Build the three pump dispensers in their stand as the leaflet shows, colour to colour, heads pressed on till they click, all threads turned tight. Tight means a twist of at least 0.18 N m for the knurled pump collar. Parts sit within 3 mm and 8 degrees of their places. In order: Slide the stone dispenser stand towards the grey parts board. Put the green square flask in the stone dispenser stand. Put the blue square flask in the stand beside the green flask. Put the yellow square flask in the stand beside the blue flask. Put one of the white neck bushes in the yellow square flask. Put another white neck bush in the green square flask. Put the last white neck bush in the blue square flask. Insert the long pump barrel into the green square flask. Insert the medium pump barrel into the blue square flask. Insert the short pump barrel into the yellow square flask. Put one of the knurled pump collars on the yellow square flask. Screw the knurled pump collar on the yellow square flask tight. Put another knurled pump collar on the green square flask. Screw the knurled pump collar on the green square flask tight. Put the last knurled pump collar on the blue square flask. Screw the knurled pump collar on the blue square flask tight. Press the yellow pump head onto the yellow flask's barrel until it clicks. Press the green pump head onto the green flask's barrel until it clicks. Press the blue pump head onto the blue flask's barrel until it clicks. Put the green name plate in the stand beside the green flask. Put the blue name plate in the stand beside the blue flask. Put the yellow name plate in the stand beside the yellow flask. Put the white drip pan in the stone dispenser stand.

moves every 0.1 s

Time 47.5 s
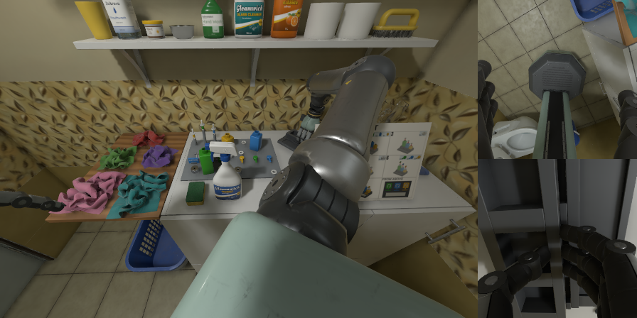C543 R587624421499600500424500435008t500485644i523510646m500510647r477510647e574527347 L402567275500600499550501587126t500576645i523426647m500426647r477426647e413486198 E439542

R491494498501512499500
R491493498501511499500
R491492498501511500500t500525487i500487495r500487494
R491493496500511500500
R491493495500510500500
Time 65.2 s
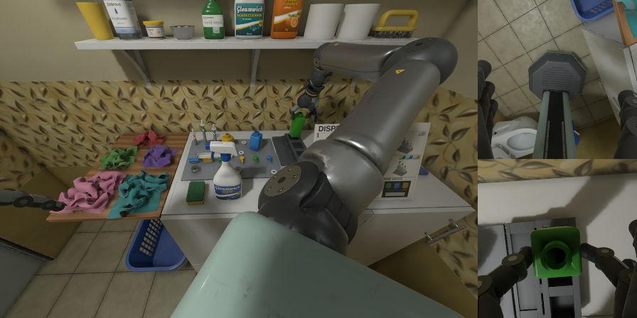C542 R578596434501594535600498504044t500468645i523579645m500529647r477578645e585519334 L402567275500600499550500587126t500576645i523426647m500426647r477426647e414486199 E439542

hold
R500499499
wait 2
R500499498
R500501498
R500503498500501500500
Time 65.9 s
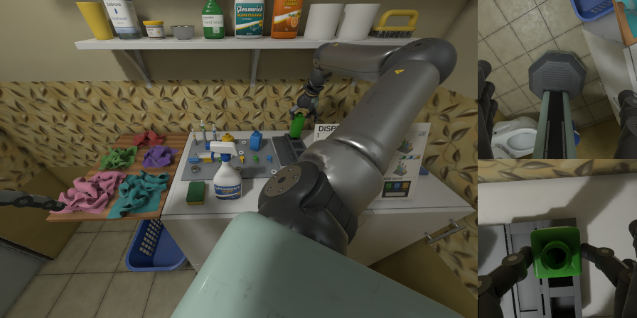C542 R578597434501594535600498504044t500468645i523579645m500529647r477578645e585519334 L402567275500600499550500587126t500576645i523426647m500426647r477426647e414486199 E439542

R500505498
R500504498
R500502498
hold
R500500498
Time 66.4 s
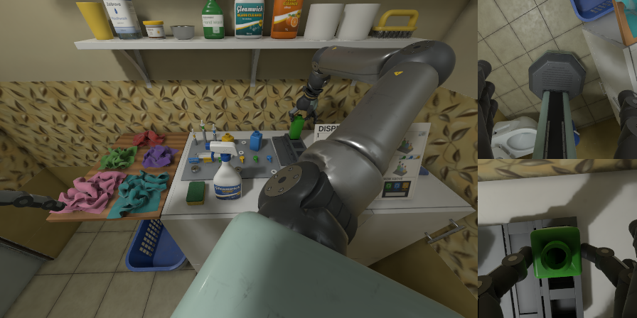C542 R578599434501594535600498503044t500468645i523579645m500529647r477578645e585520335 L402567275500600499550500587126t500576645i523426647m500426647r477426647e414486199 E439542

R500501498
R501501499
R501501499
R500501498
R500501498
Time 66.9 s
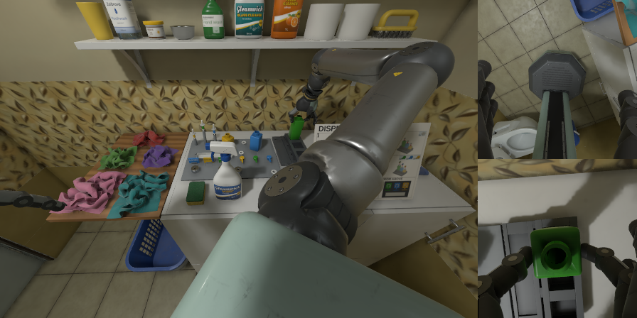C542 R578600434501594535600498503044t500468645i523579645m500529647r477578645e585520335 L402567275500600499550500587126t500576645i523426647m500426647r477426647e414486199 E439542

R501502498
R500504498
R500504499
R500504499
R500504499
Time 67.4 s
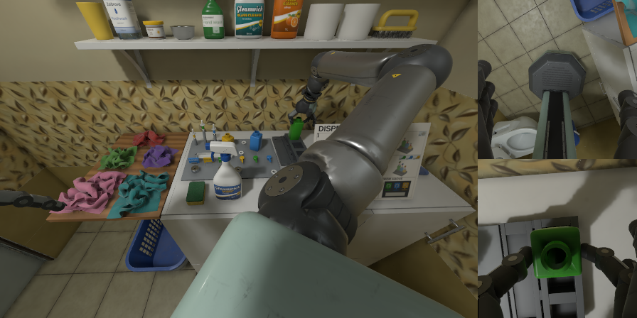C542 R578603434501594535600498503044t500468645i523579645m500529647r477578645e585521335 L402567275500600499550500587126t500576645i523426647m500426647r477426647e414486199 E439542

R500504498
R500504498
R500503499
R501502499
R501502498
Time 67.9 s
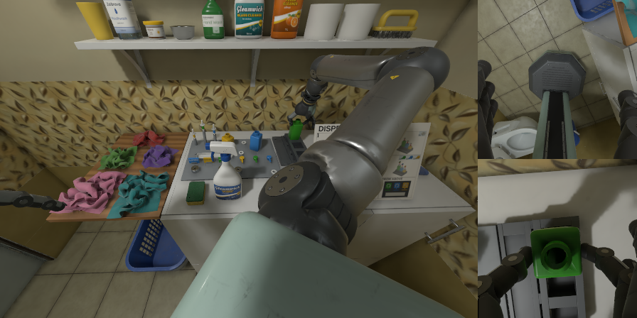C542 R578605434501594535600498503044t500468645i523579645m500529647r477578645e585522335 L402567275500600499550500587126t500576645i523426647m500426647r477426647e414486199 E439542

R500502498
hold
R500501498
hold
R500499499
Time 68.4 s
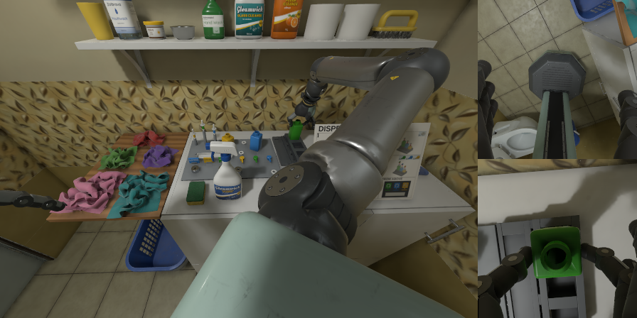C542 R578606434501594535600498503044t500468645i523579645m500529646r477578645e586522336 L402567275500600499550500587126t500576645i523426647m500426647r477426647e414486199 E439542

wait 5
Rt500514497i500499500m500478493
Rt500506499m500490498
Rt500499500i500501500m500500501
Ri500501500m500501500
Rt500499500
Rm500500499
Rt500498500m500501500
Rt500494500i500505497m500507500r500506497
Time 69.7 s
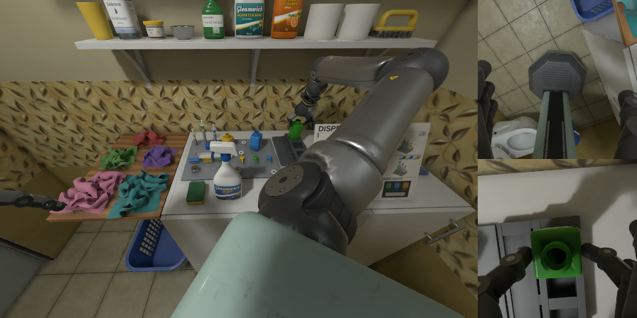C542 R578606434501594535600498503050t500465645i523579645m500532647r477578645e585522336 L402567275500600499550500587126t500576645i523426647m500426647r477426647e414486199 E439542

Rt500490500i500513492m500510500r500513493
Rt500493500i500514492m500507500r500514492
Rt500497500i500516490r500513492
Ri500511492r500511492
R501498498i500508493r500509493
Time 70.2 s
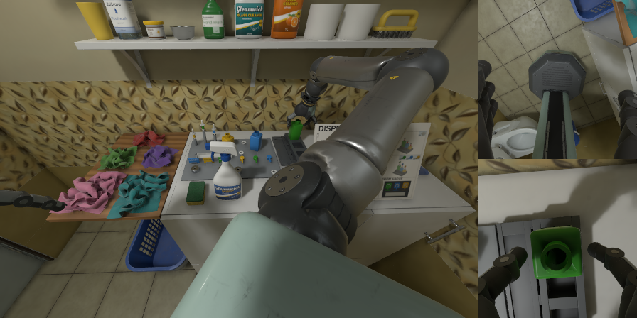C542 R578606434501594535600498503064t500458645i523598633m500540647r477596634e586522336 L402567275500600499550500587126t500576645i523426647m500426647r477426647e414486199 E439542

R501490498i500505496r500507495
R500479498
R500473494r500502498
R498473488500501500500
R493481474500502500500r500501499
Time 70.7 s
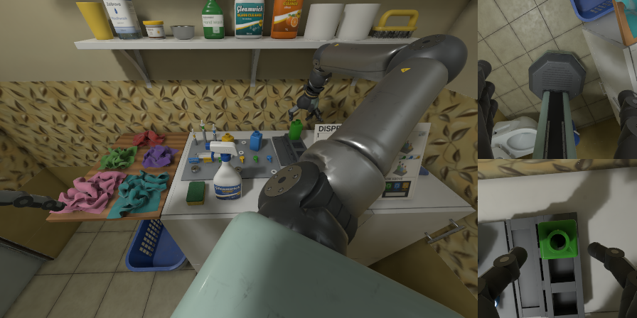C542 R577595430502594535600498502064t500458645i523602629m500540647r477599632e586517332 L402567275500600499550501587126t500576645i523426647m500426647r477426647e414486199 E439542

R487492459500504500500r500502498
R476497457500507500500e515497477
R465498465500510501500r500504497
R456500475499511501500
R452500483499512500500r500503497e486495516
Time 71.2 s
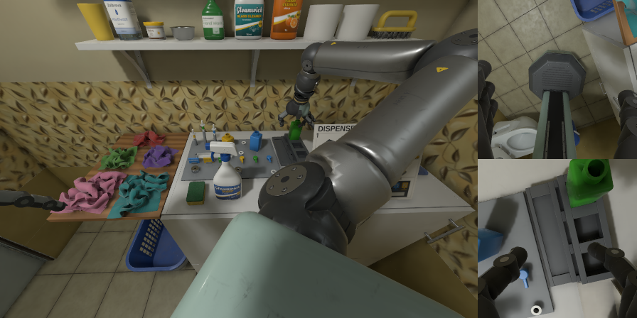C542 R559595413507594534599498485064t500458645i523602629m500540647r477602629e590515324 L402568276500600499550500587126t500576645i523426647m500426647r477426647e414486200 E439542

R448500486499513500500r500501499e477488521
R449500487499513501500e470482523
R451501494499512501500e464484527
R451503506500511501500e459490533
R456507519500508500500e460503537
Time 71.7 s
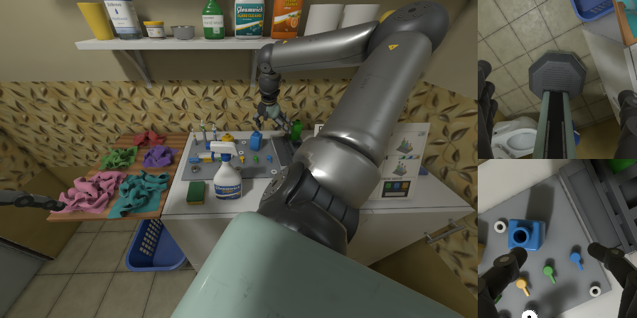C542 R532596412515594531593498463064t500458645i523602629m500540647r477603629e574507337 L402567275500600499550500587126t500576645i523426647m500426647r477426647e414486200 E439542

R463512527500505500500e463513537
R477518520500503501500e473511525
R490520509e483504512
R498512501e491500505
R500503498
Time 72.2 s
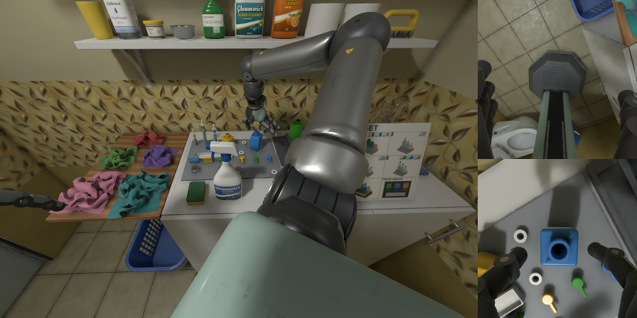C542 R523605419515594530591498460064t500458645i523602629m500540647r477603629e561511348 L402567275500600499550501587126t500576645i523426647m500426647r477426647e414486199 E439542

hold
hold
R501503498500504500500
R502508497500508500500
R502512497500507500500
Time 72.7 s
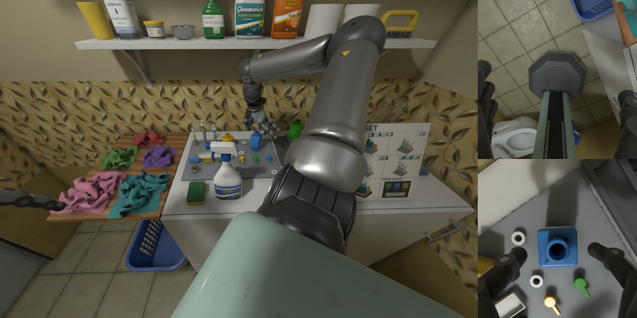C542 R523607419517594529588498453064t500458645i523602629m500540647r477603629e560512349 L402568275500600499550500587126t500576645i523426647m500426647r477426647e414486199 E439542

R501515498500504500500
R501515498
R500514498
R500508498
hold
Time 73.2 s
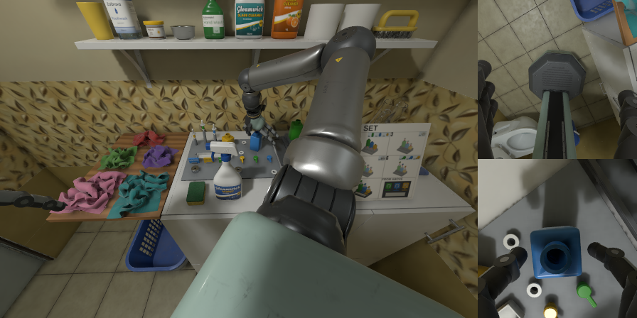C542 R523614419518594529587498451064t500458645i523602629m500540647r477603629e560516352 L402567275500600499550500587126t500576645i523426647m500426647r477426647e414486199 E439542

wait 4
R501498499
hold
R501498498
hold
hold
Rt500502500m500498500
Rt500505500m500495500
hold
